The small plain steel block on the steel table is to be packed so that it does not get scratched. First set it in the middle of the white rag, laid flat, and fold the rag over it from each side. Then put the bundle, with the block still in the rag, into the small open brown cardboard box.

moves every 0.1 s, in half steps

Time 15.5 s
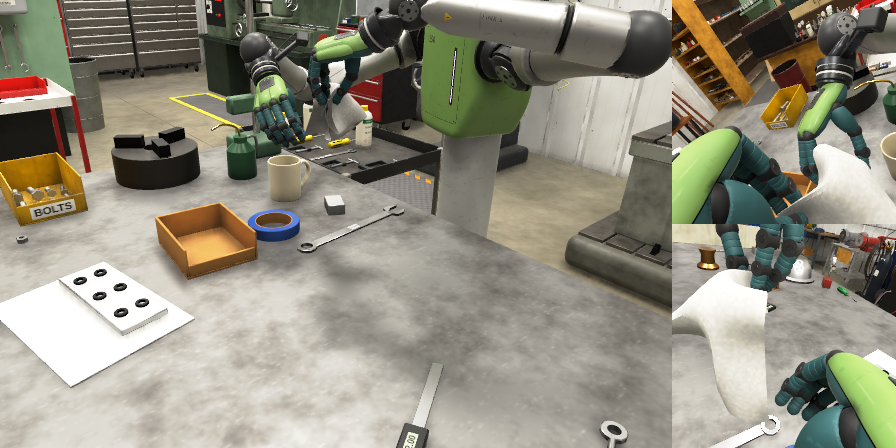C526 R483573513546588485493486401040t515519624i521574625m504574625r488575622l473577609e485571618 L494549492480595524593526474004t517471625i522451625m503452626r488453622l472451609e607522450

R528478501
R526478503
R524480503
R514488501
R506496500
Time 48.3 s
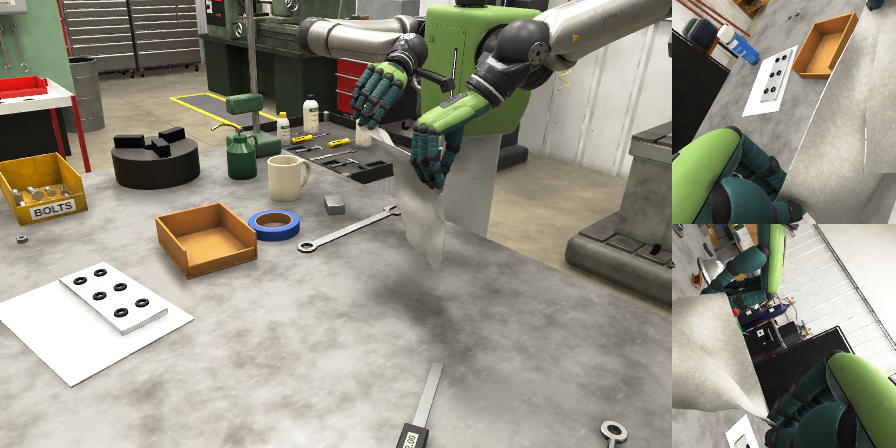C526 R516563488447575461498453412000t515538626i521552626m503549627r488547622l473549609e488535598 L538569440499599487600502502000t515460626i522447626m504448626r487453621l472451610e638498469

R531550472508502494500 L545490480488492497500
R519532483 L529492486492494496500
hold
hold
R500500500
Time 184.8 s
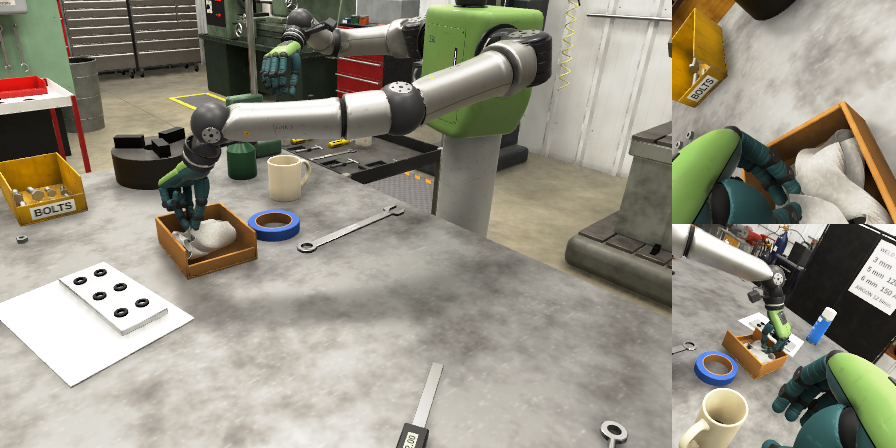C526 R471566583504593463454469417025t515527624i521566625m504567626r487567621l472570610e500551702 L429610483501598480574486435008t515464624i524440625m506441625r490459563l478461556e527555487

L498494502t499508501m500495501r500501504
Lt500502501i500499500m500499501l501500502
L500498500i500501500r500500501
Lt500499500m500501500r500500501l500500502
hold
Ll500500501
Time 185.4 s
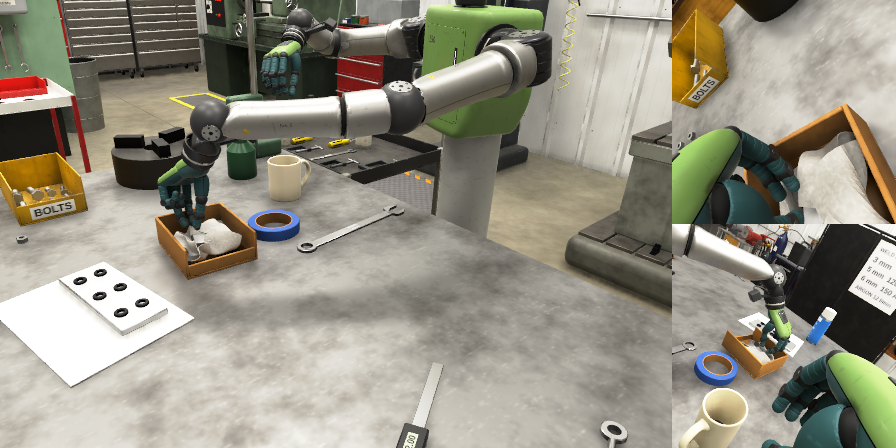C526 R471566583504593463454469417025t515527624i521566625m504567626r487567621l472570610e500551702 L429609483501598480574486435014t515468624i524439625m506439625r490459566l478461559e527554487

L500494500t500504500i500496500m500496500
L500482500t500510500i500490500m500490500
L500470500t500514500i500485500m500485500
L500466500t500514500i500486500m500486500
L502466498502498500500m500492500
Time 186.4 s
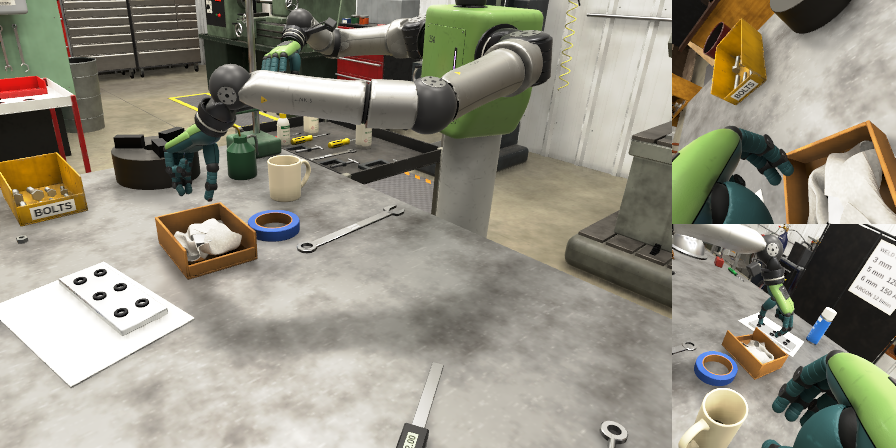C526 R471566583504593463454469417025t515527624i521566625m504567626r487567621l472570610e500551702 L434591480493598482583496445050t515486624i524420625m506421626r490459566l479461559e537550473

L545466478503474516500
L551474475503472518500
L553476473501472518500
L555476473501472516500
L555476473501470516500
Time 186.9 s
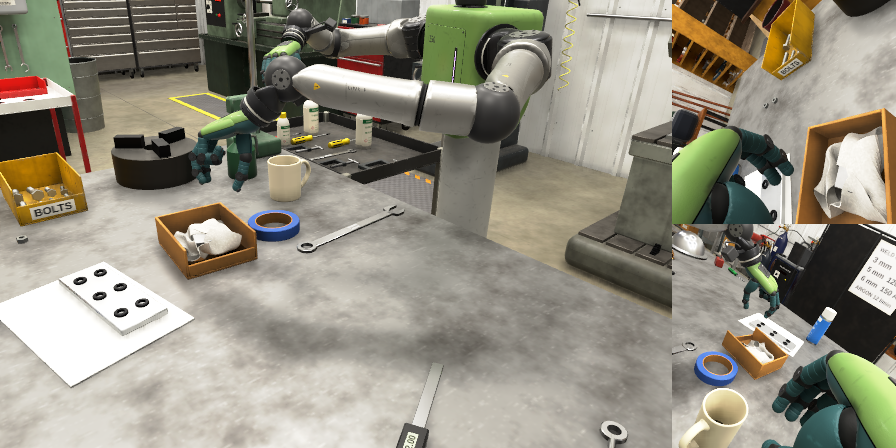C526 R471566583504593463454469417025t515527624i521566625m504567626r487567621l472570610e500551702 L448583473482596479594511468050t515486624i524420625m506421626r490459566l479461559e559549458

L553478473501470518500
L553478471501470518500
L553476471499470516500
L545482478499476514500
L523490489500488508500
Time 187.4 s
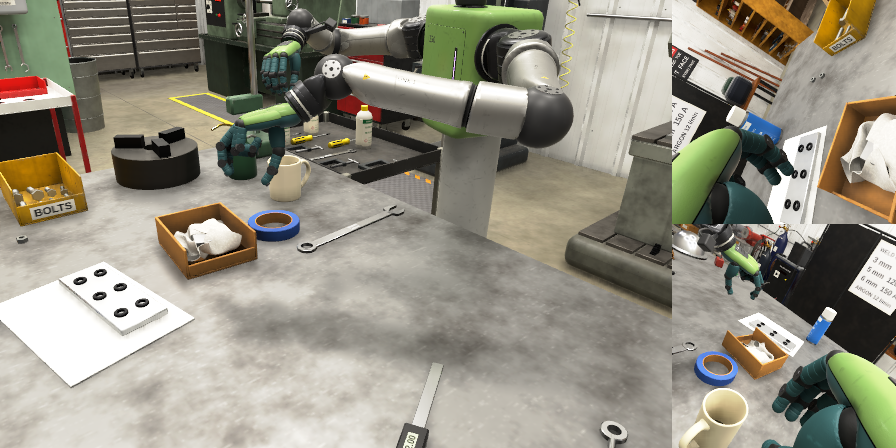C526 R471566583504593463454469417025t515527624i521566625m504567626r487567621l472570610e500551702 L461577466473592473596526492050t515486624i524420625m506421626r490459566l479461559e576549451

hold
hold
hold
L486512503502514500500t500494500i500504500m500505500
L470524508504528502500t500489500i500510500m500510500
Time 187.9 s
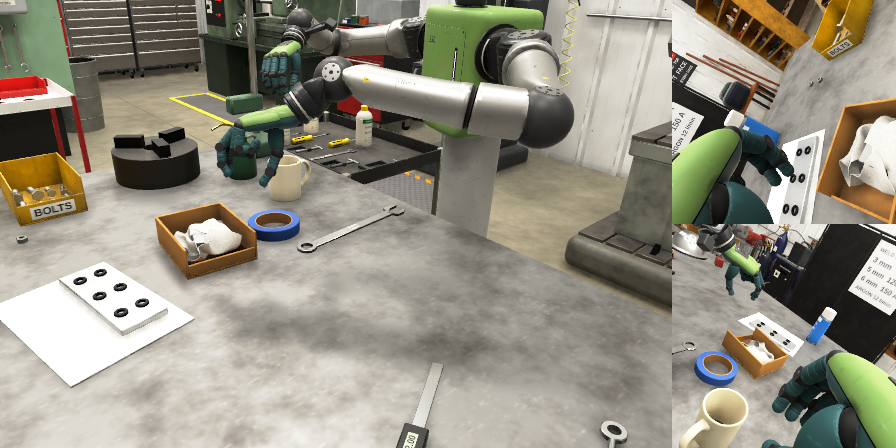C526 R471566583504593463454469417025t515527624i521566625m504567626r487567621l472570610e500551702 L459579466471593476596526486044t515483625i524423625m506424626r490459566l479461559e577549451

L462530510506532502500t500487500i500512500m500512500
L463528512506532504500t500490500i500511500m500506500e476504507
L465526512504532504500t500496500i500505500m500505500
L464526510504534504500t500498499i499502500m500503499
L464528508506534504500t501485495i499507498m499510497r500500498l500500499
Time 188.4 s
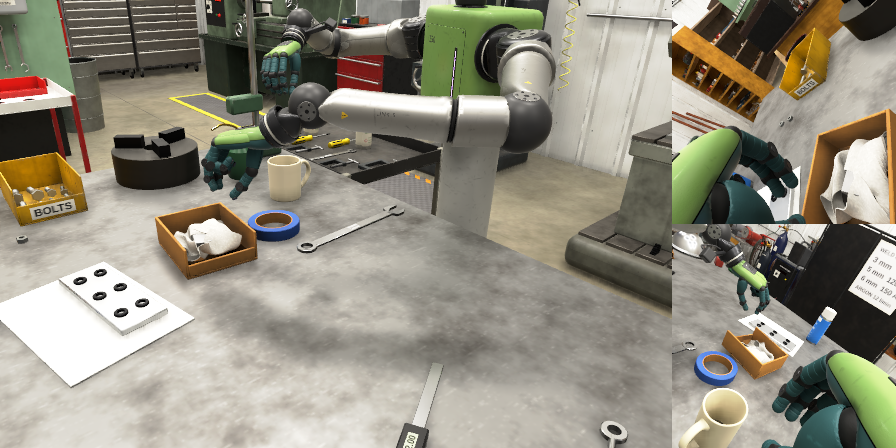C526 R471566583504593463454469417025t515527624i521566625m504567626r487567621l472570610e500551702 L448587470464593491586529459020t515471624i524435625m506435625r490459566l479461559e570552453

L462528508506532504500t500496499i500502499m500502499r500501500l501500500
L464530510504526504500t501489497i499506498m500505498r500500498l500500499
L464534510502522502500t500507503i500497502m500496502r500500501l500500501
L466538506
L468540504500504502500i501496501
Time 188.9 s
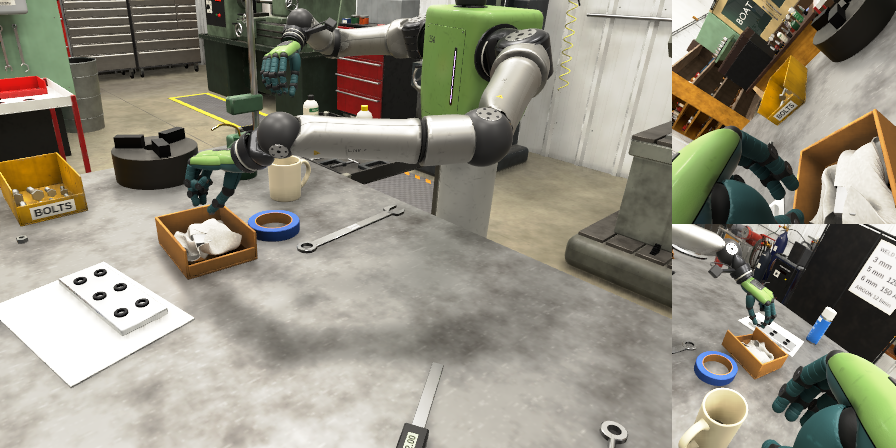C526 R471566583504593463454469417025t515527624i521566625m504567626r487567621l472570610e500551702 L439596472462592501577532444017t515469624i523436626m506436625r490460566l479461560e558560460

L470540504
L472538501500500500500
L482526501
hold
L500500500
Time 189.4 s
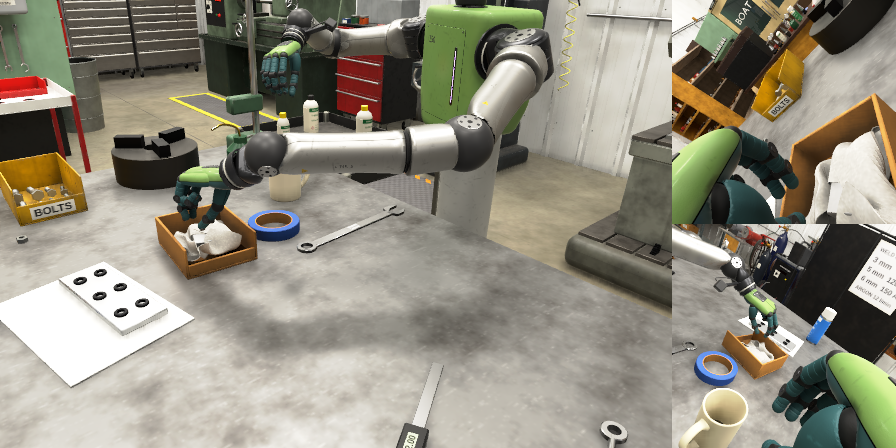C526 R471566583504593463454469417025t515527624i521566625m504567626r487567621l472570610e500551702 L434603472462592501576532444019t515470625i524435625m506436626r490460566l478461560e552564465

hold
hold
hold
L498506500500486500500t500497499m500501499
L496512498502470500500t500491497i499503499m500504498r500500499l500500499e515486485
L498514500502466500500t500498500i500502500m500502500r499500500l501500500e515478483
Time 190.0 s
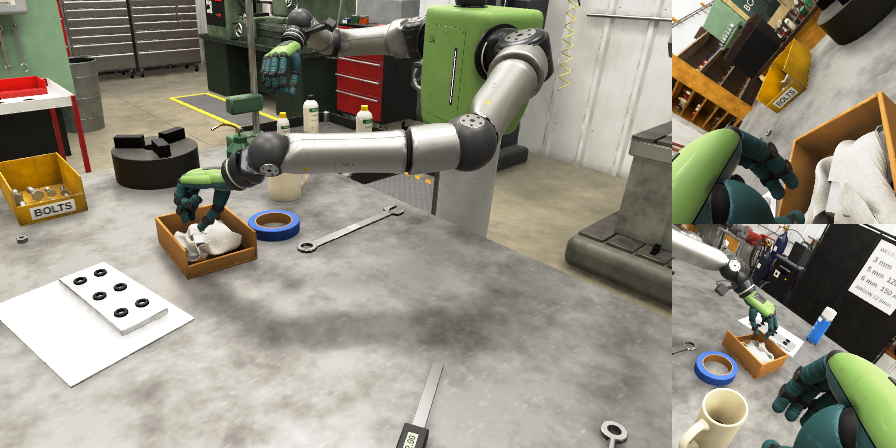C526 R471566583504593463454469417025t515527624i521566625m504567626r487567621l472570610e500551702 L434604472462592497582533453015t515467624i524436625m506437625r490460566l478461559e554563463

L498516500502466500500t500496499i500502500m500502500
L496516500502466500500t501485495i499507498m500507497r500500498l500500498
L496516500504466500500t500502500i500501500m500500501r501500500l500500501
L496516502504466502500t500498500i500502500m500501500l500500499
L496514502502468502500t499510503i501497501m500496502r500500501l500500501
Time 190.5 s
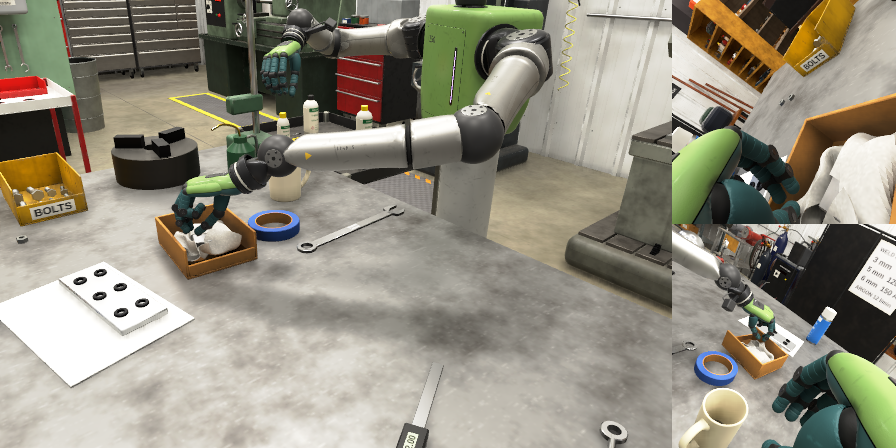C526 R471566583504593463454469417025t515527624i521566625m504567626r487567621l472570610e500551702 L433608472464592488592534482006t515461622i523440625m506441625r491460566l479461559e555560462

L496508500502480500500
L498502498500492500500
hold
hold
L500508500
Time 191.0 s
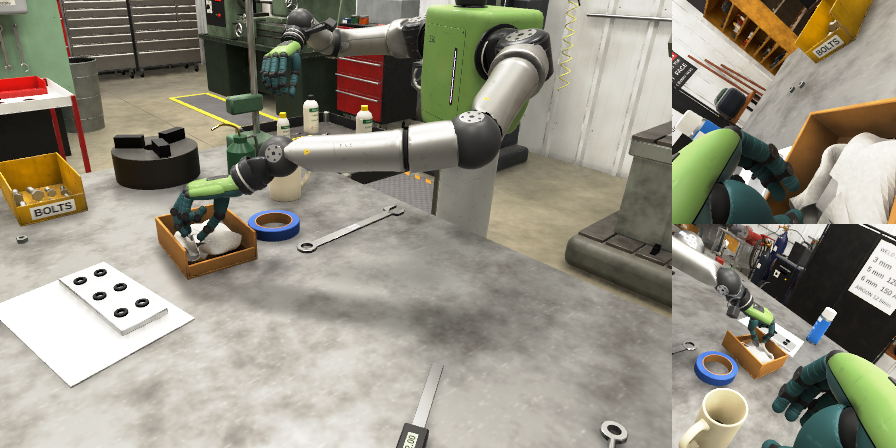C526 R471566583504593463454469417025t515527624i521566625m504567626r487567621l472570610e500551702 L432609472465592485594534490013t515467624i524439625m506438625r490460566l478461559e555562463

L500516500t500501500
L498518500
L498518500
L498518498
L498514498
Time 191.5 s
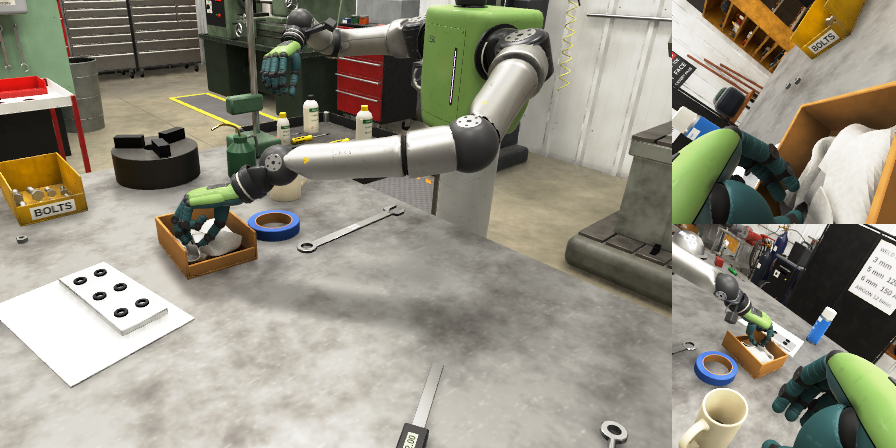C526 R471566583504593463454469417025t515527624i521566625m504567626r487567621l472570610e500551702 L432614471465592485594534490014t515468624i524438625m506438625r490460566l478461559e554564464

L498508500
hold
hold
hold
Lt500496500i500503500m500504500
Lm500505500
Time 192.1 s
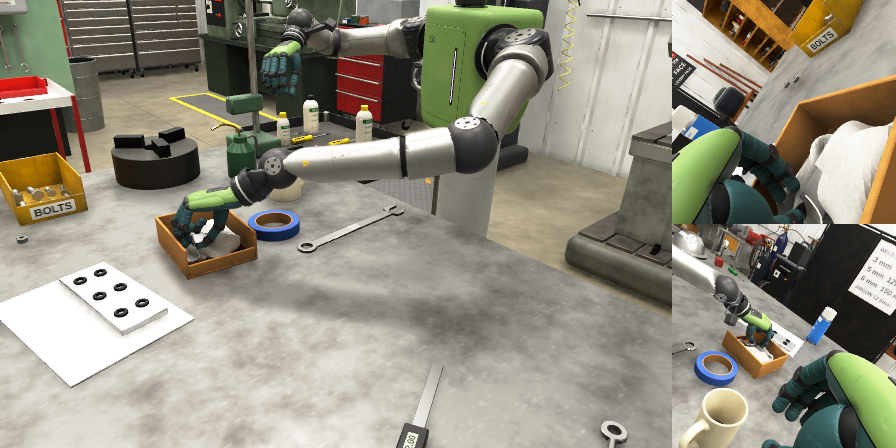C526 R471566583504593463454469417025t515527624i521566625m504567626r487567621l472570610e500551702 L432615472465592485594534490011t515466624i524440625m506440625r490460566l478461559e554565464

Lt500496500i500504500m500505500
Lt500496500i500504500m500505500
Lt500496500i500504500m500505500
Lt500496500i500504500m500505500
Lt500496500i500504500m500505500
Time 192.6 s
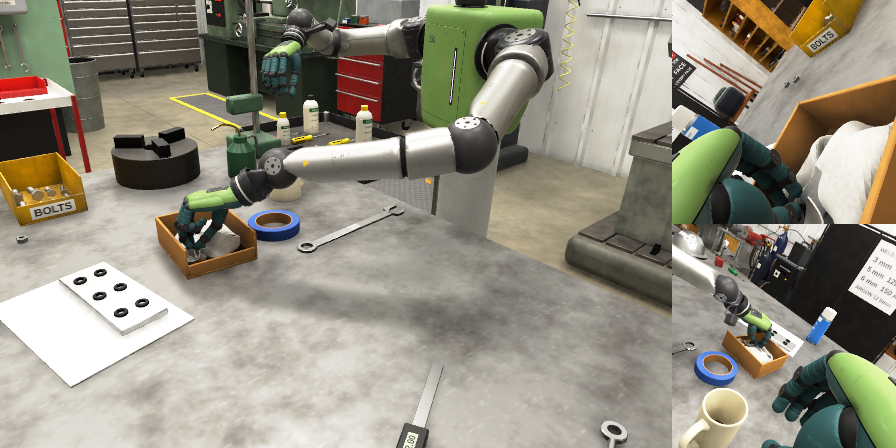C526 R471566583504593463454469417025t515527624i521566625m504567626r487567621l472570610e500551702 L432615472465592485594534490000t515460624i524445625m506448626r490460566l478461559e554565464

Lt500496500m500505500
Lt500495500i499499500m500505500
Lt500494500
hold
Lt501486495i499507498m499509495l501500499
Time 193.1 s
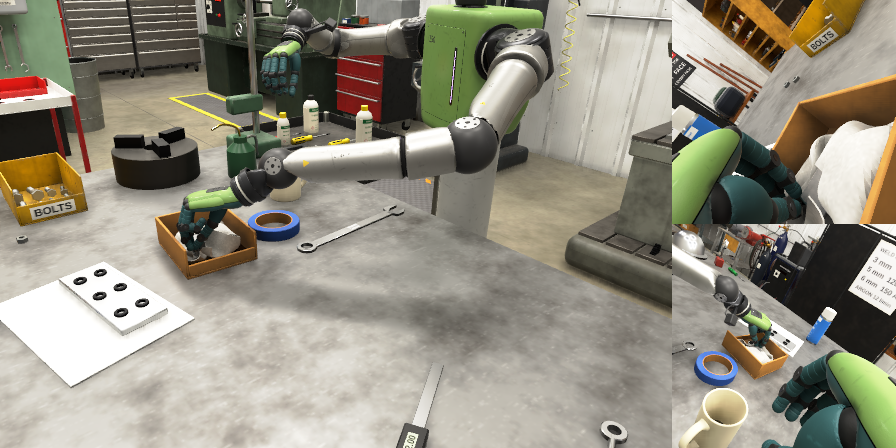C526 R471566583504593463454469417025t515527624i521566625m504567626r487567621l472570610e500551702 L432615471465592485594534490000t515458626i523445625m506450627r490460566l478461559e554565464

Lt503468485i497518494m498517489r500500497l501500498
Lt506456473i494524489m497523483l501500497
Lt504463478i493521490m498517488r500500497
Lt503479488i494512494m499507496r500500497l501500497
Li495512494r500500497
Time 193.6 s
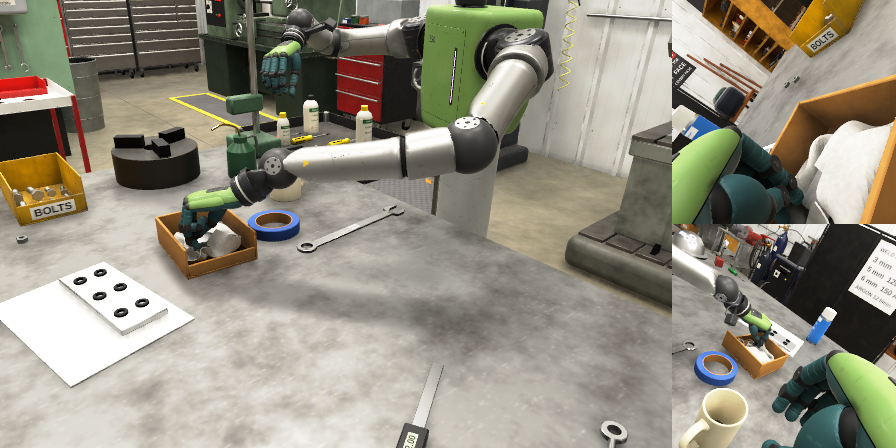C526 R471566583504593463454469417025t515527624i521566625m504567626r487567621l472570610e500551702 L432615472465592485594534490000t515444621i522451625m505461621r490460561l479461555e554565464

Lt504476485i496515492m499509494r500500497l500500498
Lt506472482i496518491m498510493r500500497l500500498
L500498500t507469478i496520489m498512492l500500498
L500490500i495519490r500499498l500499498
L500480500i494518490m498511492
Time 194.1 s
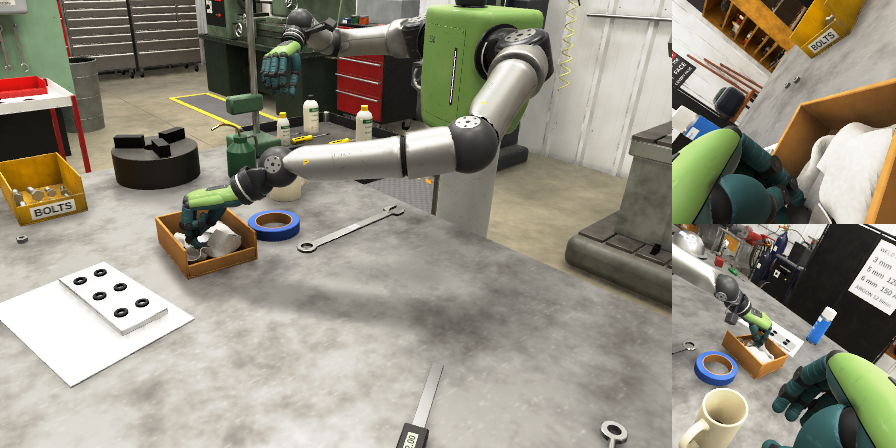C526 R471566583504593463454469417025t515527624i521566625m504567626r487567621l472570610e500551702 L432613471465592485594534490000t515443620i524452624m505462620r491460558l479460552e554564464

L502476502l500499499
L502476506i494518490r499499499l500499499e502484494
L502474508l500499499
L504472508r499499499l500499499
L504482506t500512504i500497501m501488505r500499502l500500502
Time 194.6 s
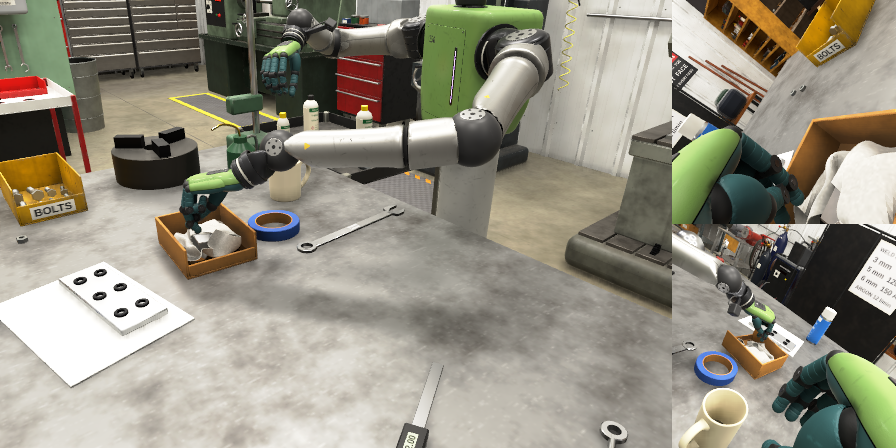C526 R471566583504593463454469417025t515527624i521566625m504567626r487567621l472570610e500551702 L433606473465592485593534490000t515443620i524452624m505462620r490458556l478459551e555561462

Lt501514505i501497502r500500504l501501504
Lt501508503i501500501m500491502r500501504l501501504
Lt501506502r500499498l500499499
Lt500510503i500501500m499491504r500499498l500499498
Lt500512504i500499500m499490505r500500501l500501501
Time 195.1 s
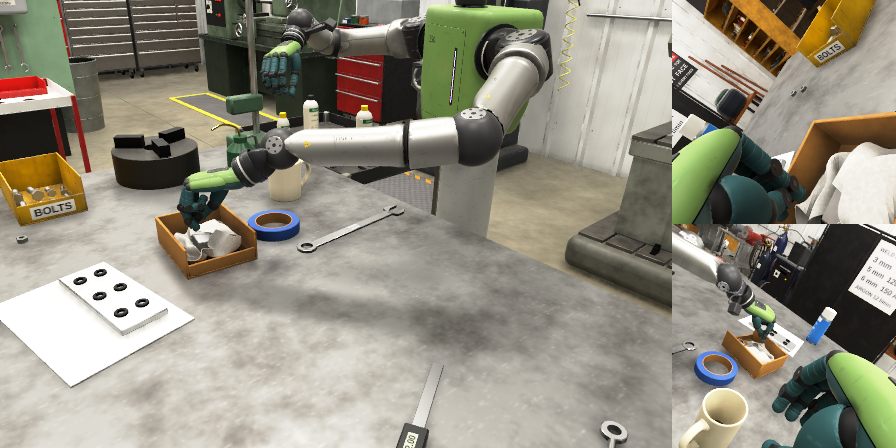C526 R471566583504593463454469417025t515527624i521566625m504567626r487567621l472570610e500551702 L433606473465592485594534490000t515446621i526449626m505458619r490458558l478459553e555561462

L500498500500496498500t500511503m499491505r500501504l501502504
L500488500500488492500i501499500r500501505l501501504
L502480500499480486500t499510502
L502474498497476482500t499509502l500500501
L502474500497476482500m498491505r500500499
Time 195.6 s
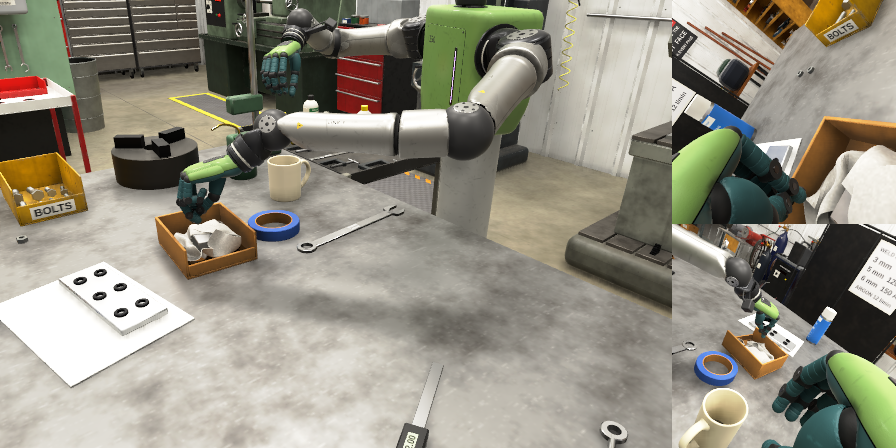C526 R471566583504593463454469417025t515527624i521566625m504567626r487567621l472570610e500551702 L434602473477595479597524504000t515448620i526451625m505458619r490459564l479460557e551558464

L502476500497478482500t498507502i502498501m498491505l500500499
L502480500497480484500r500500498l500500498
L502488500
L500496500500496498500r500500499
Lt497508502
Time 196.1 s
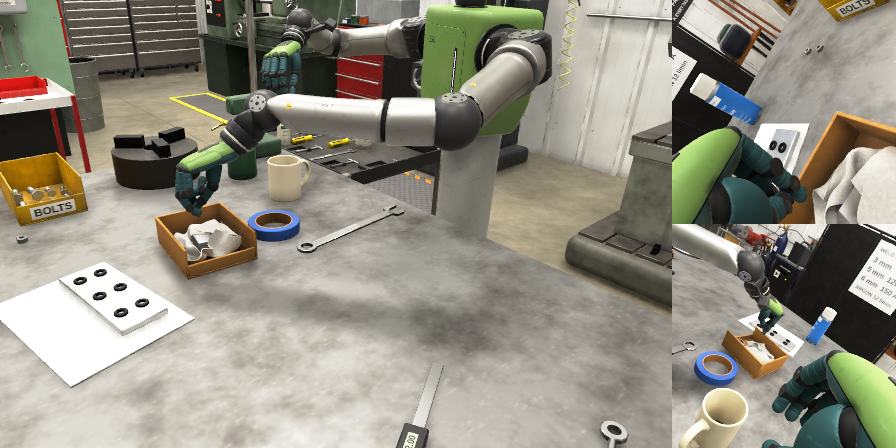C526 R471566583504593463454469417025t515527624i521566625m504567626r487567621l472570610e500551702 L434599473488597477597516516000t515448620i527451625m504455621r490459561l478460555e546555466

Lr500499499
Lt498506501i503495501m498495502
Lt498513504i503488503m499490505r500501501
Lt495535508i504473504m498478507r500506515l502503508
Lt496545506i498459500m498460506r498487548l502501530
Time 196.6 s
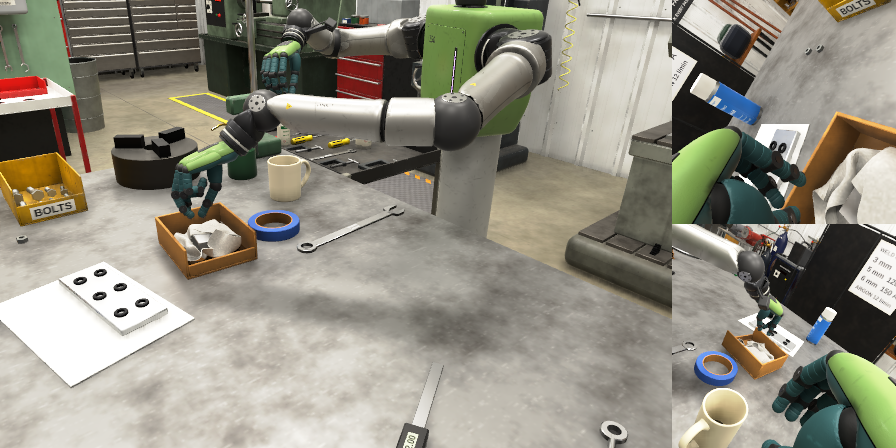C526 R471566583504593463454469417025t515527624i521566625m504567626r487567621l472570610e500551702 L434599473488596477597516516023t512472626i531430629m502438627r490464572l480463561e546555467

Lt500548499i497461496m499451500r495453558l498475549
Lt502534495i494473495m501466497r498432539l491438538
Li496485496m502484497r499448511l490440515
Lt501507498i496490497m501493498r501479500l497466497
Lt501502500m501496499r500492499l501489496
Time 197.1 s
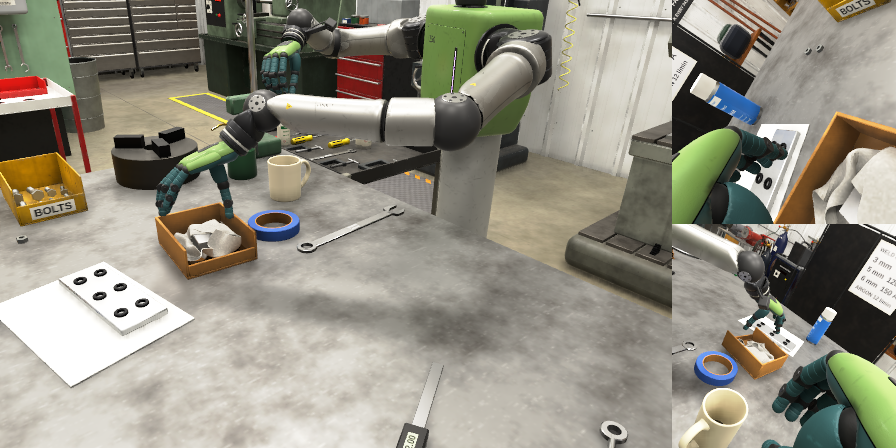C526 R471566583504593463454469417025t515527624i521566625m504567626r487567621l472570610e500551702 L434599473488596477597516516096t513513622i523397625m502395625r487396623l471401605e546555467

Lt501492502i498499500m501501500r500500499l502512504
L500502500t501485502i499508501m501508500r500507499l500511504
L500504500t501487501i499512501m500512500r500510499l500506503
L500504500t501490500i499511500m500511500r500511500l500504501
L500504500t501496499i499510500m501512500r500512500l500510500
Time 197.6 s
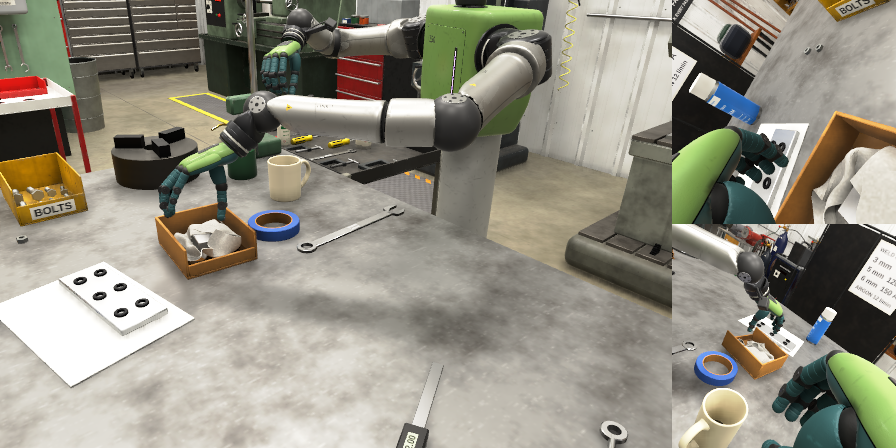C526 R471566583504593463454469417025t515527624i521566625m504567626r487567621l472570610e500551702 L434599473488596477597516516074t515497625i521409626m503407625r487407622l472413609e546555467

L498504500t500496499i499510500m501512500r500512500l500513500
L498504500t500491500i500510500m500512500r500512500l500511500
L500504498t500489500i500510500m500512500r500512500l500511500
L500504498t500490500i500511500m500512500r500512500l500512500
L500504498t500490500i500513500m500512500r500512500l500505500
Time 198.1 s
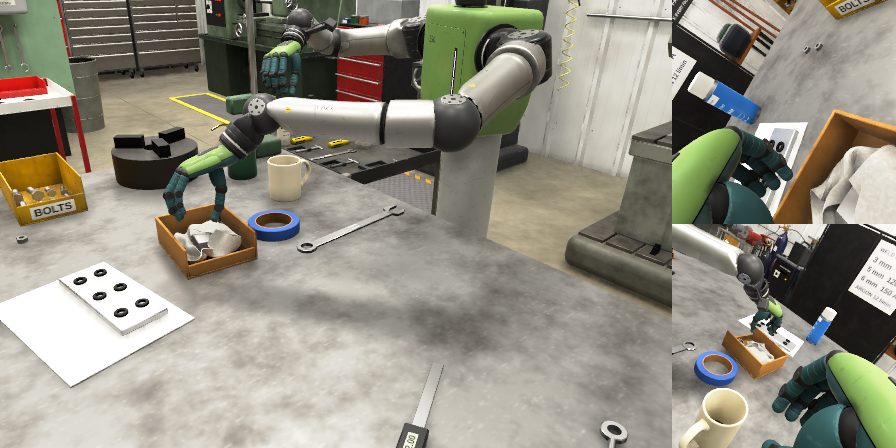C526 R471566583504593463454469417025t515527624i521566625m504567626r487567621l472570610e500551702 L434600473488596477597516516043t515485625i521426626m504427625r487427622l472433609e546556467

L500504500t500490500i500514500m500512500r500512500l500505500
L500504500t500489500i500507500m500505500r500505500
L498504500t500488500i500506500m500506500r500505500
L498504500t500491498i500507498m500504499
Lt500498500i500502500m500502500r500502500
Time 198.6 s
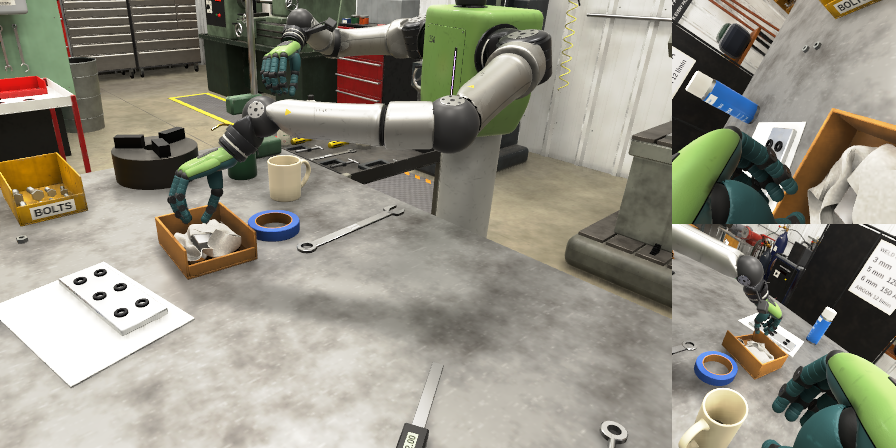C526 R471566583504593463454469417025t515527624i521566625m504567626r487567621l472570610e500551702 L434601472488596477597516516014t515469624i521441625m504438625r487438622l472436609e546556467

L500502500t500497499i500501499m500501499r500501500
L500504500t501483494i500508497m500504498
L500504500t500499500i500499500m500501500
L498504500t500497500i500501500
Lt501491497i500504498m500503499
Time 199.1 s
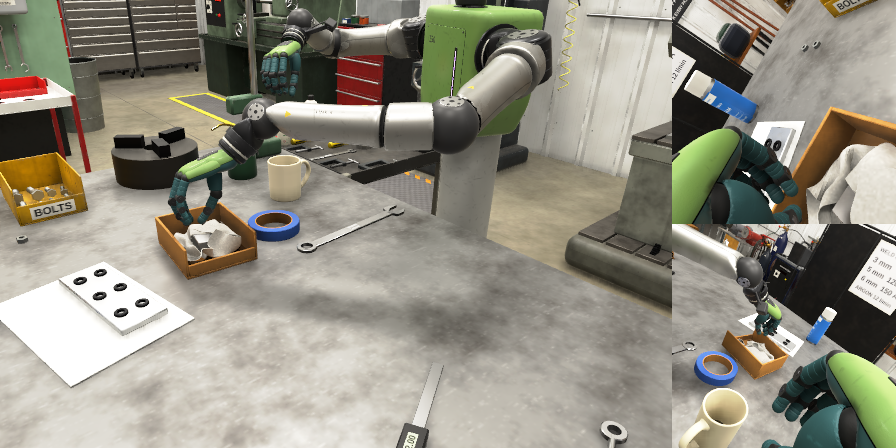C526 R471566583504593463454469417025t515527624i521566625m504567626r487567621l472570610e500551702 L434602472488596477597516516006t515462623i521442624m504440625r487438622l472436609e546557467

L500504500t500504502i500497501m500499501
L500506500
L500508500t499510503
L498508500m500499500
L498508498
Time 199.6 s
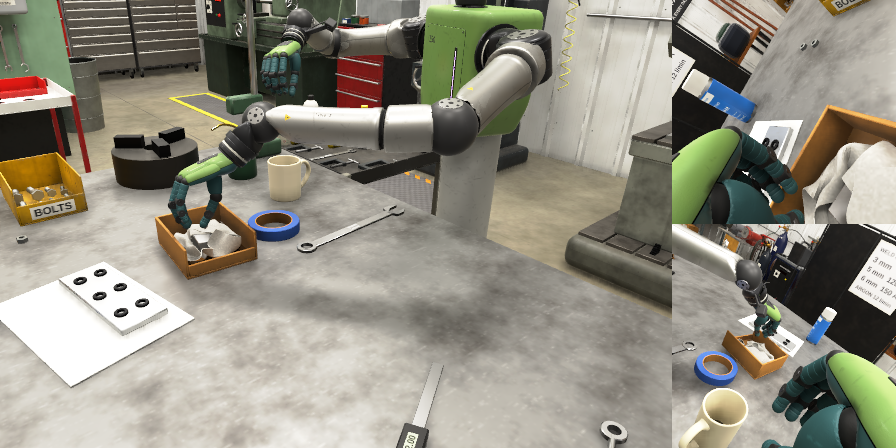C526 R471566583504593463454469417025t515527624i521566625m504567626r487567621l472570610e500551702 L433604472488596477597516516014t515468625i521439625m504439625r487438622l472436609e546558468

L500508498
L500508500
L500508500
L498510500
L498510500
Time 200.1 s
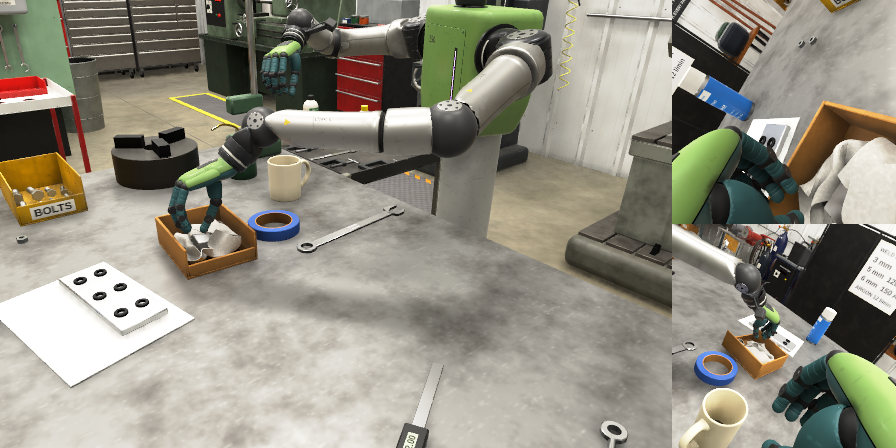C526 R471566583504593463454469417025t515527624i521566625m504567626r487567621l472570610e500551702 L433606472488596477597516516014t515468625i521439626m504439625r487438622l472436609e546559468

L498508500
L500508500
L500508500e498496500
hold
hold
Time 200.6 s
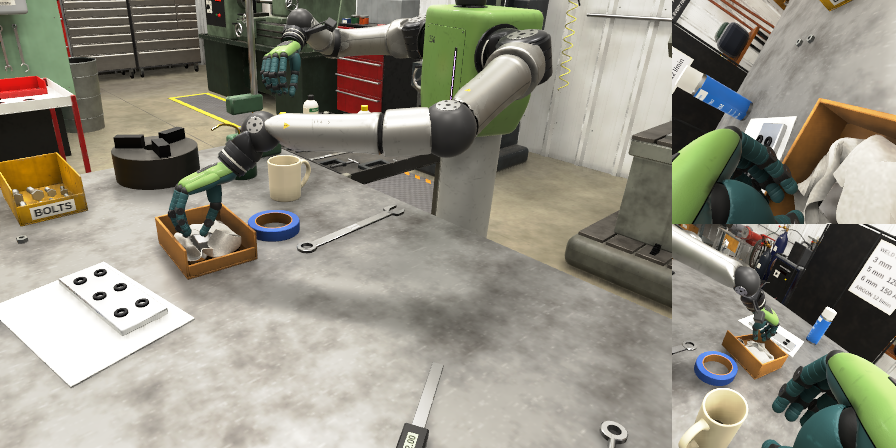C526 R471566583504593463454469417025t515527624i521566625m504567626r487567621l472570610e500551702 L433608472488596476597516516014t515468625i521439626m504439625r487438622l472436609e545559468

hold
L498506498500486500500
L498508496498472502500
L496510498498466504500
L498508496498466504500
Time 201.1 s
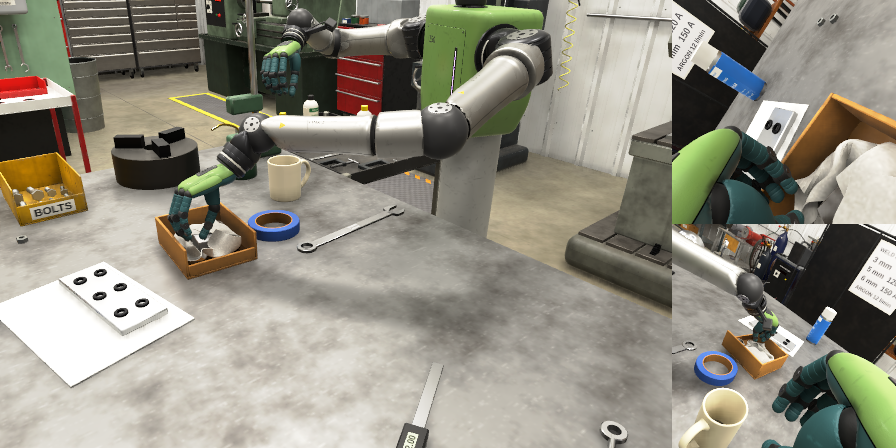C526 R471566583504593463454469417025t515527624i521566625m504567626r487567621l472570610e500551702 L433610471491596474592518535014t515468625i521439626m504439625r487438622l472436609e543560471

L498512496498472502500
L498514498498480502500
L498518498500490500500
L500522500
L500524500
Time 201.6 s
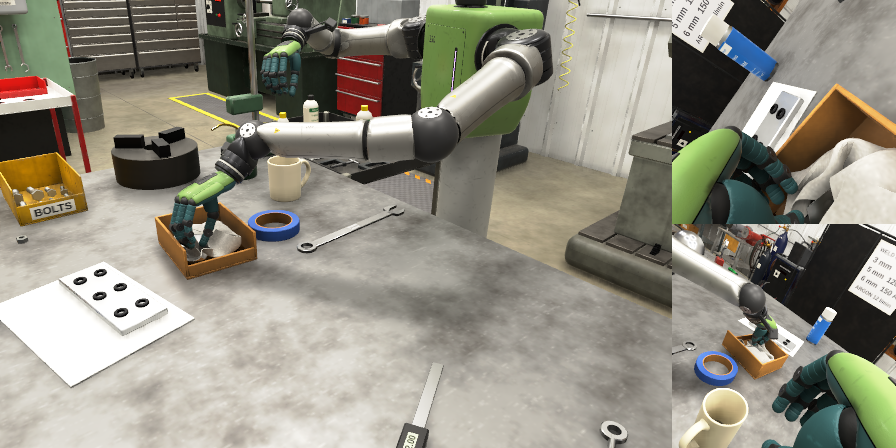C526 R471566583504593463454469417025t515527624i521566625m504567626r487567621l472570610e500551702 L433614471493596472587519546013t515468625i521439626m504440625r487438622l472436609e540563475

L500524498
L500514498m500498501
L500506500m500497501
hold
Li500499500
hold
L500502498500500502500t500503500i500495500m500494500r500497500l500496500
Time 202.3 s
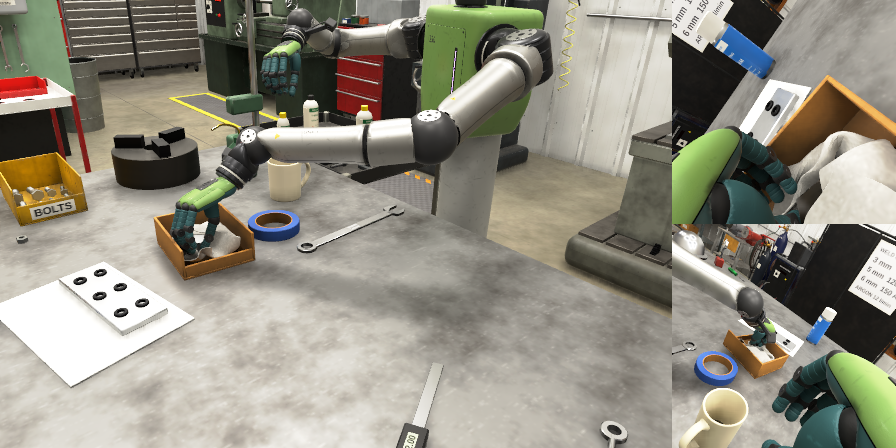C526 R471566583504593463454469417025t515527624i521566625m504567626r487567621l472570610e500551702 L433616471493596472587519546014t515468625i521439625m504439625r487438622l472436609e540564475

L500502498501498512500t500504500i500494500m500493500r500496500
L502500498499498522500i500494500m500493500e523508483
L504500498499500526500i500496500
L504500498499500526500t501502500i500499500
L502500500499498526500i500501500m500502500
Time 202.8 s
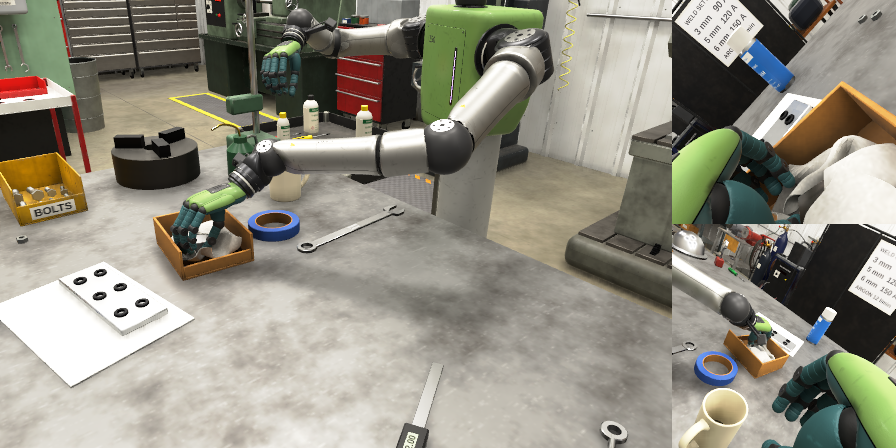C526 R471566583504593463454469417025t515527624i521566625m504567626r487567621l472570610e500551702 L432616470474592471580537546025t515472624i521433625m504431625r487434622l472433609e546567471

L502500498499498522500t501496499i500501500m500501500r500503500l500502500
L502502500499500512500t501488497i500504499m500502499
Lt502481495i500508498m500504499r500502500
Lt501482494i500508497m500504498
Lt499511503i500497502m500501501r500498500l501498500
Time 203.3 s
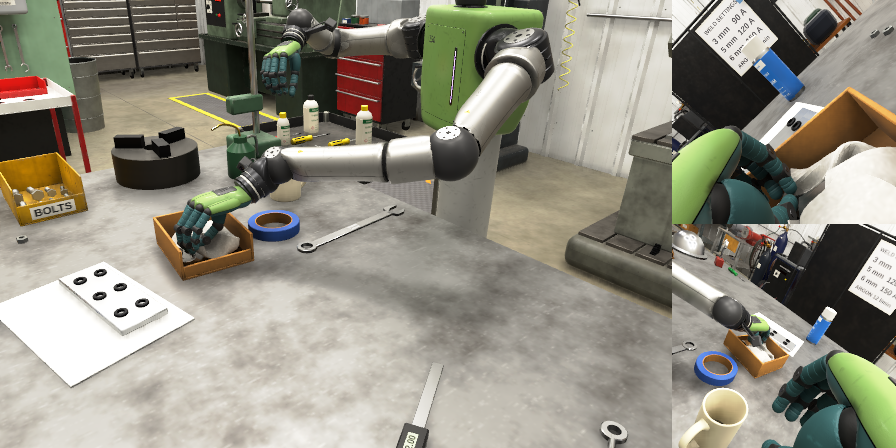C526 R471566583504593463454469417025t515527624i521566625m504567626r487567621l472570610e500551702 L432616470467590470577544546002t516455620i521440623m504436624r487437622l472434609e548570470

Lt498518504i500494502r500497500
Lt499517504i500495502
Lt500506501i500499500l500499500
hold
hold
L500492498504500494500
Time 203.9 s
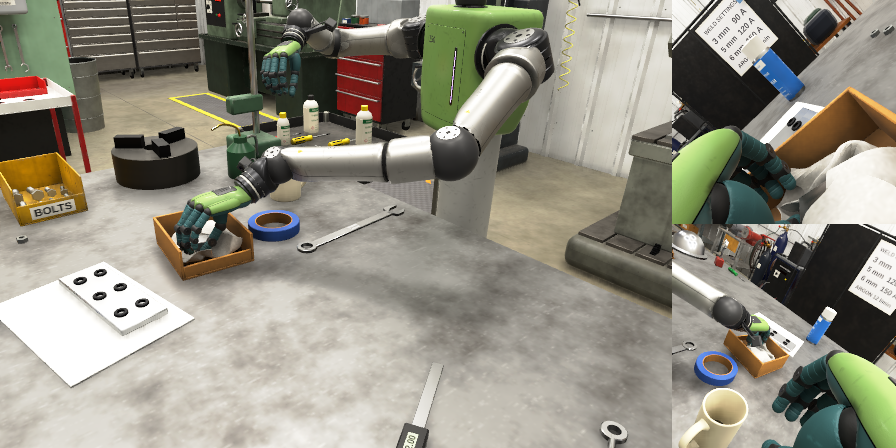C526 R471566583504593463454469417025t515527624i521566625m504567626r487567621l472570610e500551702 L432616470467590470577544546022t515472624i521435625m504435626r487434622l473432609e548570470

L500484498505502486500
L500478498505502484500
L502478500503504484500
L502470500501512486500
L502462500499520488500
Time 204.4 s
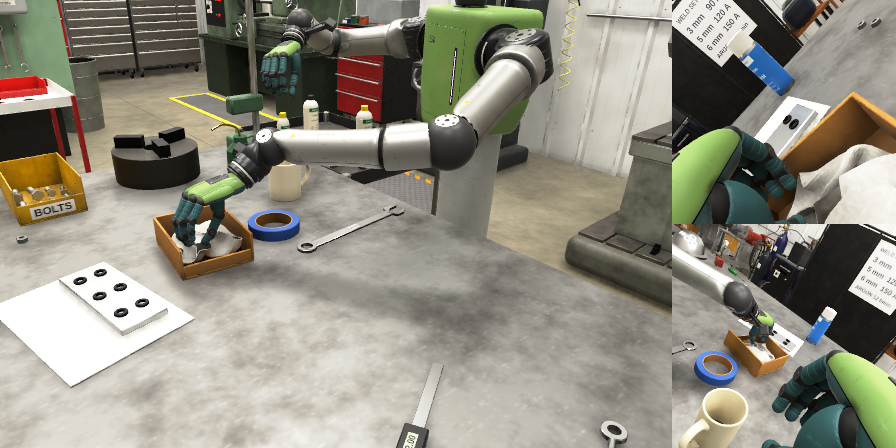C526 R471566583504593463454469417025t515527624i521566625m504567626r487567621l472570610e500551702 L433611470478594475584531544022t515472624i521435625m504435625r487434622l473432609e547564469

L504458502497524490500e509464480
L504458504498526492500e511464481
L504456500498526492500e511468483
L502460500498524492500e509472487
L502476500498514496500e506482492
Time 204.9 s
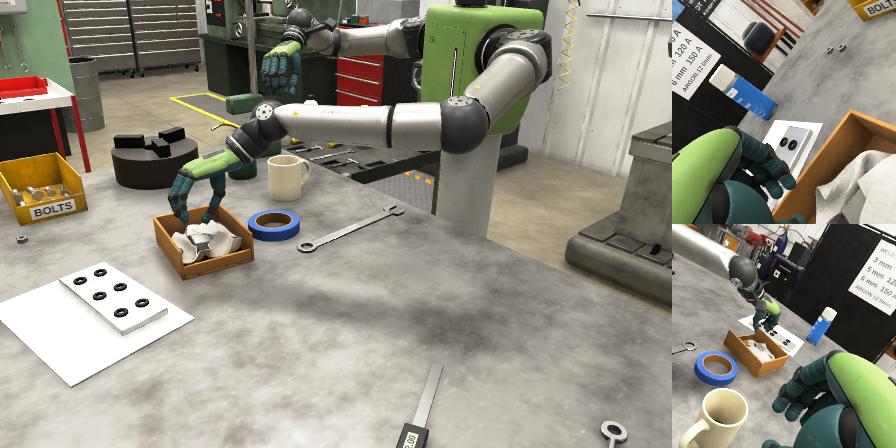C526 R471566583504593463454469417025t515527624i521566625m504567626r487567621l472570610e500551702 L434599470480595477594525522022t515472624i521435625m504435625r487434622l473432609e549555465

hold
L500500502
L500498500500500500500
hold
L500500500
Lt500504501i500494502m500503497r500501499
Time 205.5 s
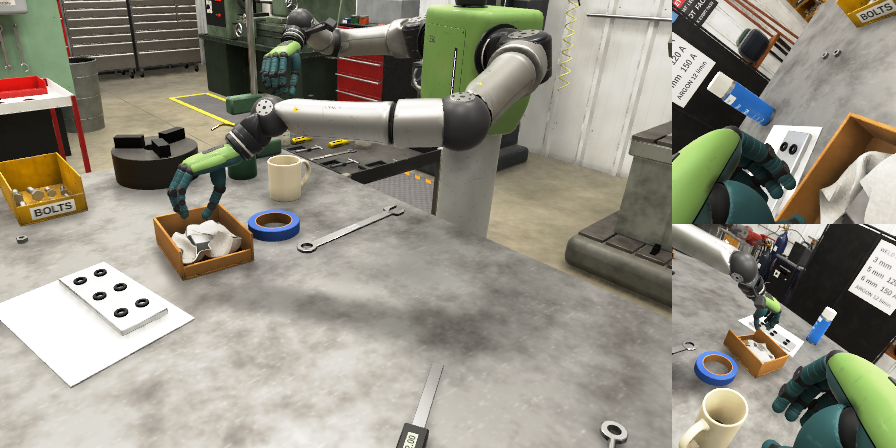C526 R471566583504593463454469417025t515527624i521566625m504567626r487567621l472570610e500551702 L434598471480595477595524520022t515472624i521435625m504435625r487434622l473432609e549554464

Lt499516503i498481503m501515486r501512493l501505499
Lt500530501i496469500m501521469r502523476l505522487
Lt501533497i495469496m502516457r502524457l507530468
Lt501524496i496480496m501507470r502513458l505520458
Lt500512497m501501486l501505470
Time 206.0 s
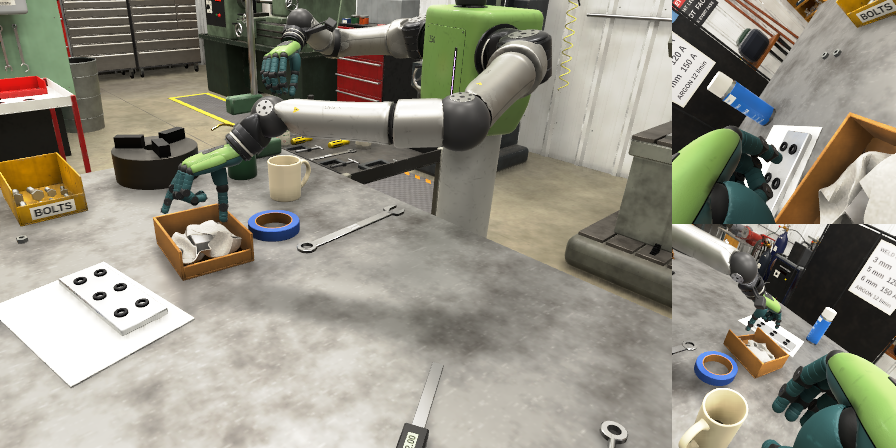C526 R471566583504593463454469417025t515527624i521566625m504567626r487567621l472570610e500551702 L434598471480595477595524520066t515508624i516397625m506457581r490462578l479463577e549555464

Lm500500495r500497491l499498486
Lm500499496r500499496l500500496
Lt500495501i500505501m500499497r500499497l500500496
L500500500500508500500t500489501i500511501
L498500500498518498500t500485501i500515501
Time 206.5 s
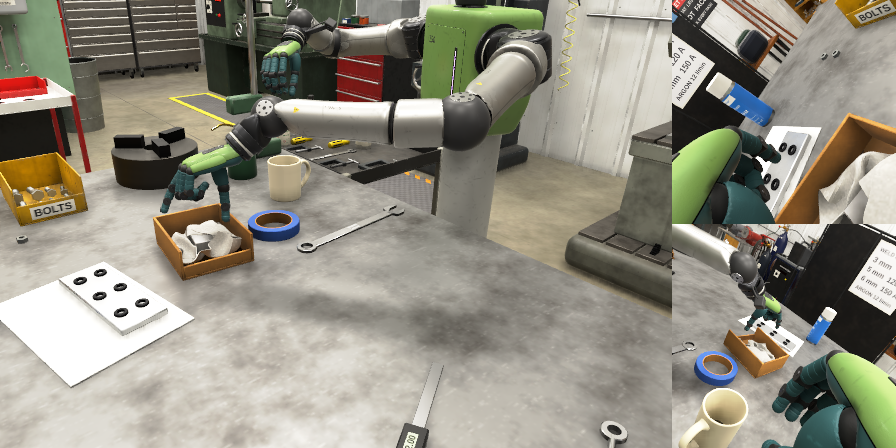C526 R471566583504593463454469417025t515527624i521566625m504567626r487567621l472570610e500551702 L434598471480595478595524518062t515506624i515401625m506457575r490460567l478461560e550555464

L498502498498522498500t500487500i500514500
L498502500498524500500t500488500i500513500
L500502500498524500500t500487500i500513500
L500500500498524498500t500487500i500513500
L498500500498524498500t500489500i500512500
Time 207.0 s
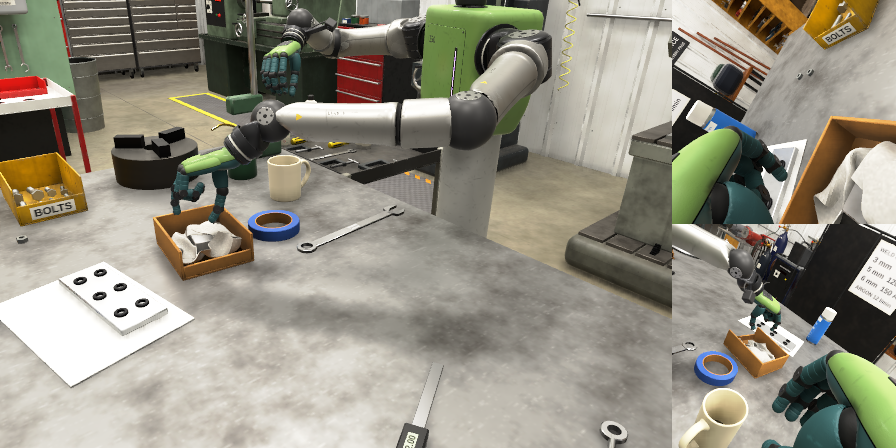C526 R471566583504593463454469417025t515527624i521566625m504567626r487567621l472570610e500551702 L434599471477595480597523496030t515485624i515424625m506457574r490460566l478461560e551553463

L498502500498524500500t500491500i500505500
L498502500498524500500t500493500i500504500
L498502502498524498500t500496499i500508499m500500499r500500499l500500499
L498500500498524498500t500501500i499500500m500499500
L498502500498524498500t500495499i500505499m500499500
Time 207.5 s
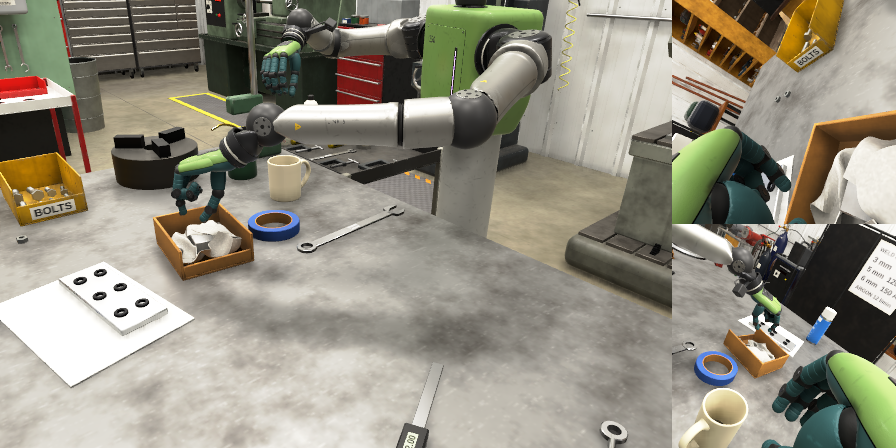C526 R471566583504593463454469417025t515527624i521566625m504567626r487567621l472570610e500551702 L433599471474595484594521473015t515476624i515433625m506457574r490460566l478461559e551553463

L500502500500524500500t502479495i503518495m500500498r500500498l501500498
L498502502500524500500t500499500i500499500m500500501r500500501l501500500
L498500500498524498500m500500501r500500501
L498500500496524498500
L498502500498524500500
